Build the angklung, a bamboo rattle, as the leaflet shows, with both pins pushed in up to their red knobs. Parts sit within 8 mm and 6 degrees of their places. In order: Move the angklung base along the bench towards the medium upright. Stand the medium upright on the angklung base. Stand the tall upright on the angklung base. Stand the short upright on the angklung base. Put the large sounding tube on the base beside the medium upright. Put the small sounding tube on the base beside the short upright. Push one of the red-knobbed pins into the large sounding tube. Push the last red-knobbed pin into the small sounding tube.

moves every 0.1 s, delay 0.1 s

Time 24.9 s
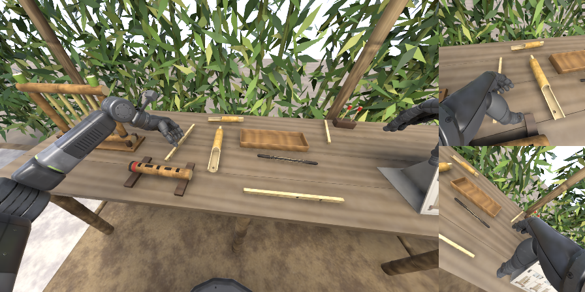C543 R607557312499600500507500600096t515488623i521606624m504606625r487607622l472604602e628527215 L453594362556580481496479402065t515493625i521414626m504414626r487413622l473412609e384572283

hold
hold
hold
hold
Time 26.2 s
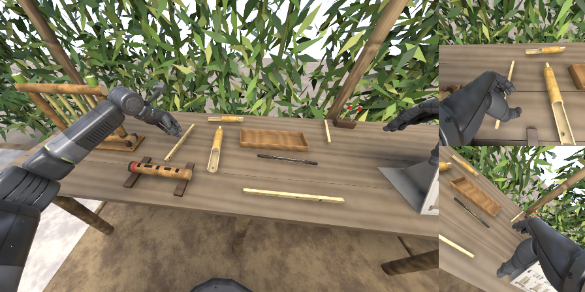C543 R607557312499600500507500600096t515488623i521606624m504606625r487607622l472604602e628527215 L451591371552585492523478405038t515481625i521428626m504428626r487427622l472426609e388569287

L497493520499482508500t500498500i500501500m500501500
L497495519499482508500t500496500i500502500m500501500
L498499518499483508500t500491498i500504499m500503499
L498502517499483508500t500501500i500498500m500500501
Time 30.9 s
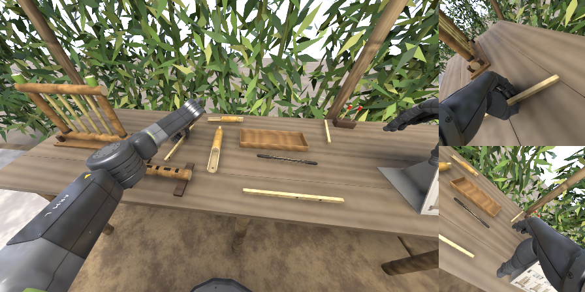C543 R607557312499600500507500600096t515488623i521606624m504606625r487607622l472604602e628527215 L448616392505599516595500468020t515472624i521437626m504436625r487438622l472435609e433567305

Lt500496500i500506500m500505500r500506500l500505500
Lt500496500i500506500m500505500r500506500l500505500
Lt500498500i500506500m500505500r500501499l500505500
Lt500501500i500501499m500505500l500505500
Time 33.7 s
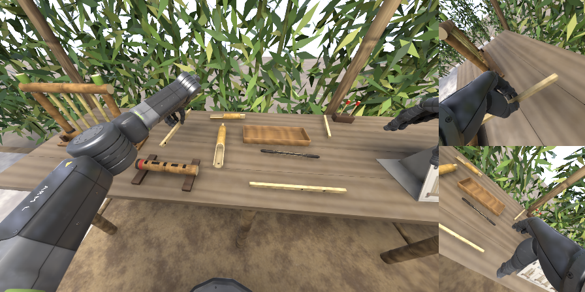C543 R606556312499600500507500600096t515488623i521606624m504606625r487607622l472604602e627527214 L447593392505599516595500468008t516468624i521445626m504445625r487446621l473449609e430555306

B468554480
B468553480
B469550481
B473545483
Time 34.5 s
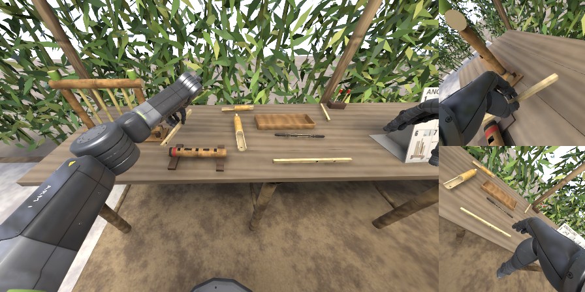C543 R607556312499600500507500600096t515488623i521606624m504606625r487607622l472604602e629527216 L449593393506598517595500468008t516468624i521445626m504445625r487446621l473449609e434555307

hold
hold
hold
hold
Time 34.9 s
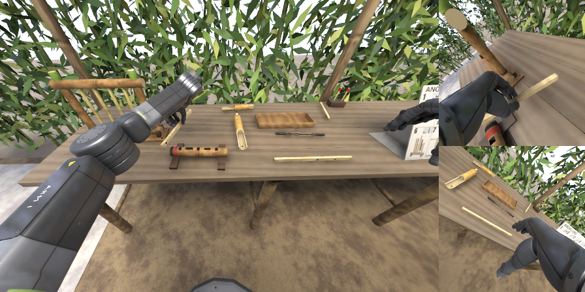C543 R607557312499600500507500600096t515488623i521606624m504606625r487607622l472604602e627527215 L448594392505599516595500468008t516468624i521445626m504445625r487446621l473449609e432555306

hold
hold
hold
hold
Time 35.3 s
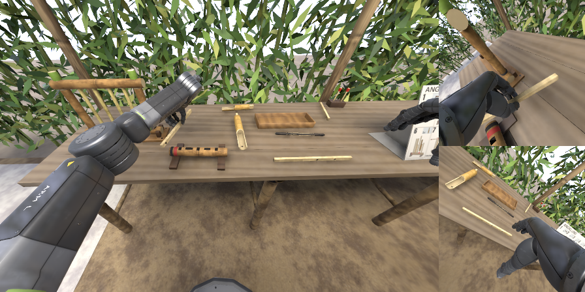C543 R607556312499600500507500600096t515488623i521606624m504606625r487607622l472604602e628527215 L448593392505598516595500468008t516468624i521445626m504445625r487446621l473449609e432555306

hold
hold
L499498499500501501500
L500496500501503503500
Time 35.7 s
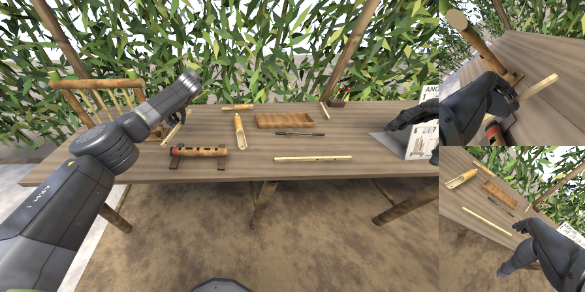C543 R607557312499600500507500600096t515488623i521606624m504606625r487607622l472604602e628527215 L448593392505599516595500468008t516468624i521445626m504445625r487446621l473449609e432555306

L501494501502507506500
L502491501503510509500
L502490502504512511500
L503488503504514513500
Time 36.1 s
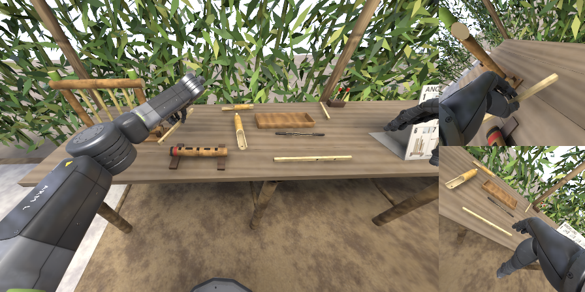C543 R607557312499600500507500600096t515488623i521606624m504606625r487607622l472604602e628527215 L449591393497598519590511458008t516468624i521445626m504445625r487446621l473449609e431555306

L503489503504514513500
L503488502504514513500
L503488502505515513500t499489497l500499500
L503488503505515514500
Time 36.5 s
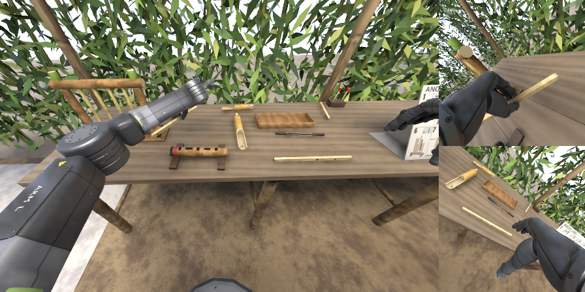C543 R607557312499600500507500600096t515488623i521606624m504606625r487607622l472604602e628527215 L450587395484595527577529443008t516468624i521445626m504445625r487446621l473449609e427554306

L502489503505514514500
L503489502504514513500
L502489502504515513500e488493498
L502489502504515513500
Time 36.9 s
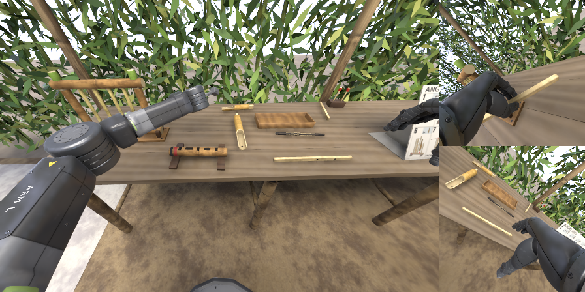C543 R607557312499600500507500600096t515488623i521606624m504606625r487607622l472604602e628527215 L451582397473589537556546431008t515468624i521445626m504445625r487446621l473448609e423553305

L502489501504514513500
L503489500504514514500
L503489497504514514500
L503490495504515514500
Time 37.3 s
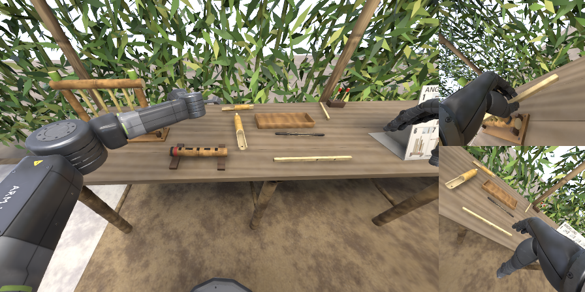C543 R607557312499600500507500600096t515488623i521606624m504606625r487607622l472604602e628527215 L452578398465580548531559425008t515468624i521445626m504445625r487446621l473448609e417551304

L502491492504514514500
L502491491503514514500
L503491491503513514500e485491494
L502491492503514515500
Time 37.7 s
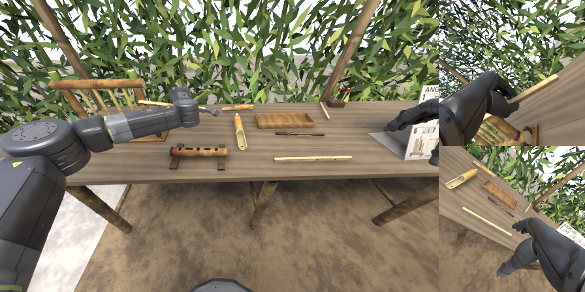C543 R607557312499600500507500600096t515488623i521606624m504606625r487607622l472604602e628527215 L454574396460570560503566425008t515468624i521445626m504445625r487446621l473448609e410549301

L502491491503514515500
L502491491503514515500
L502490491503513514500
L502491491503513514500
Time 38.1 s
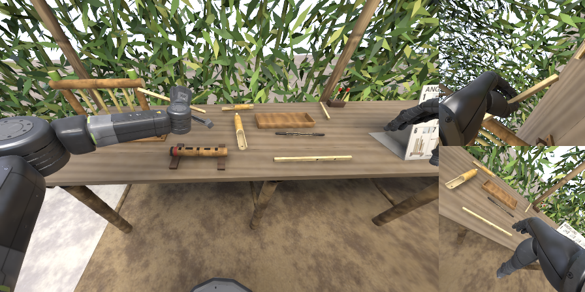C543 R607557312499600500507500600096t515488623i521606624m504606625r487607622l472604602e628527215 L455570393459558571474567430008t515468624i521445626m504445625r487446621l473448609e403546298

L502491491503514514500e484490490
L502491491503514515500
L501491491504514515500
L501491491504514514500
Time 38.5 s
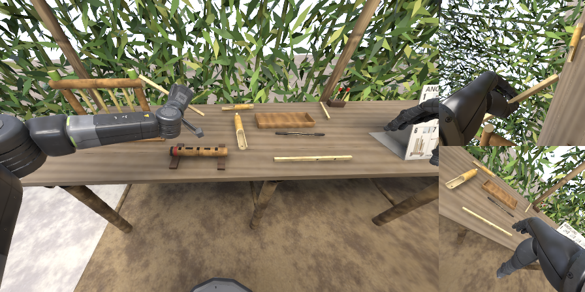C543 R607556312499600500507500600096t515488623i521606624m504606625r487607622l472604602e628527215 L456566390463546580448561441008t515468624i521445626m504445625r487446621l473448609e397542294

L500492490503514514500
L500493488503513515500
L498497484503513515500e483491485
L496499481503513515500
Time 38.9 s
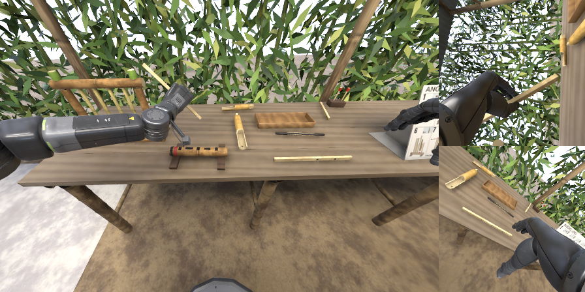C543 R607556312499600500507500600096t515488623i521606624m504606625r487607622l472604602e628527215 L457563386470535589426551455008t515468624i521445626m504445625r487446621l473448609e390540289

L495502477502513514500
L494505474502514515500
L493504474503514515500
L493505474503513515500
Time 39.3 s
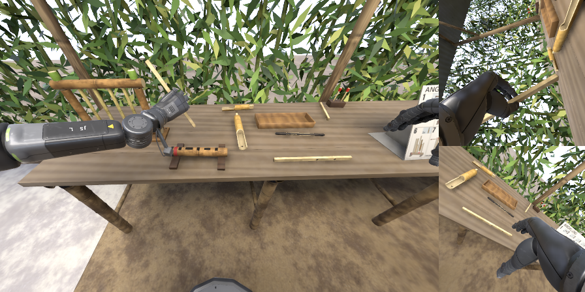C543 R607557312499600500507500600096t515488623i521606624m504606625r487607622l472604602e628527215 L456565377482526595410534473008t515468624i521445626m504445625r487446621l473448609e382538282

L494505474502513515500
L494505474502513515500
L494504473503513515500
L494505474503513515500
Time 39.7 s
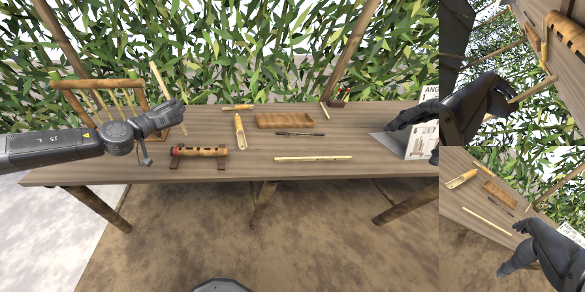C543 R607557312499600500507500600096t515488623i521606624m504606625r487607622l472604602e628527215 L454567367495520598401514492008t515468624i521445626m504445625r487446621l473448609e374538273

L494507479502511513500
L495510485501509511500
L497512492501507507500
L498513499501504504500
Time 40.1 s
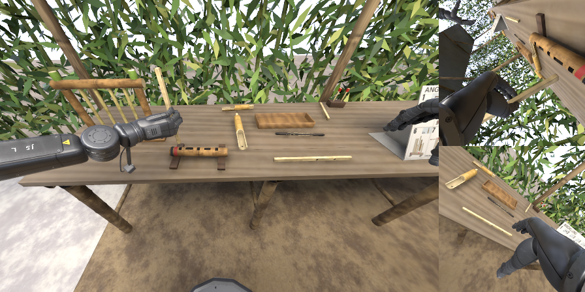C543 R607557312499600500507500600096t515488623i521606624m504606625r487607622l472604602e628527215 L453570359506517598400497507008t515468624i521445626m504445625r487446621l473448609e369538265

L498511502
L499507503
L499503501500500500500
L500500500
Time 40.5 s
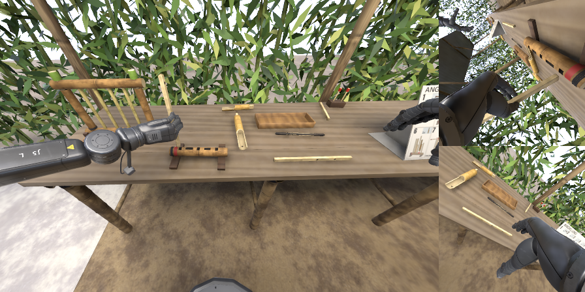C543 R607557312499600500507500600096t515488623i521606624m504606625r487607622l472604602e628527215 L452575360508517598401494509008t515468624i521445626m504445625r487446621l473448609e368542265

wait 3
L500500499
L500501498
L501504497
L501507497500500499500
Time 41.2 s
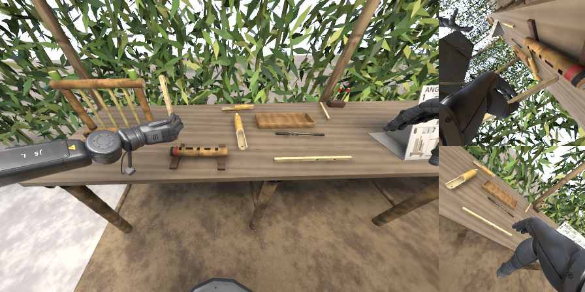C543 R607557312499600500507500600096t515488623i521606624m504606625r487607622l472604602e628527215 L453575360508517598401494509008t515468624i521445626m504445625r487446621l473448609e369543266

L500508498
L500507499
L500505499
L500503499e501500501
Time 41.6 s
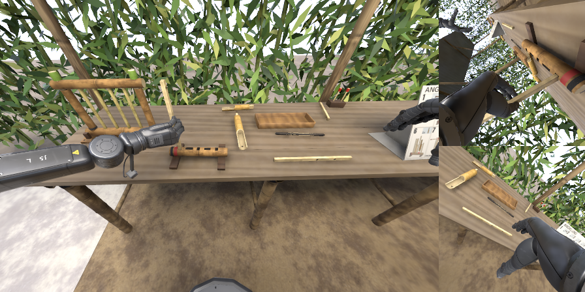C543 R607557312499600500507500600096t515488623i521606624m504606625r487607622l472604602e628527215 L453578360508517598401495509008t515468624i521445626m504445625r487446621l473448609e368546266

L499501499
hold
hold
hold
